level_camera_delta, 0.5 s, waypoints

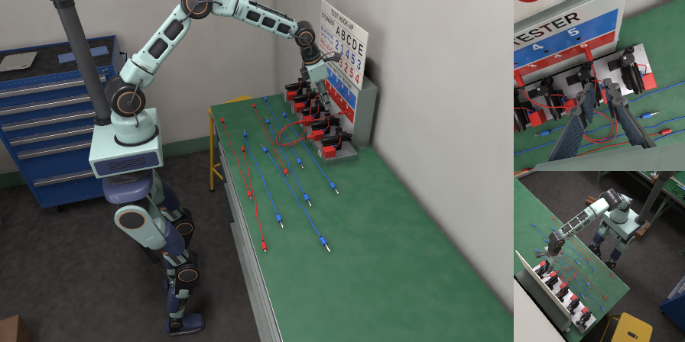R 216 728 1253, 32 95 5, 16 0 -99, 19. Base. Camera 1772, -4 64 77, 100 6 0

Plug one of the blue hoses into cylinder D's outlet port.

R430520450500560504502 B500500500
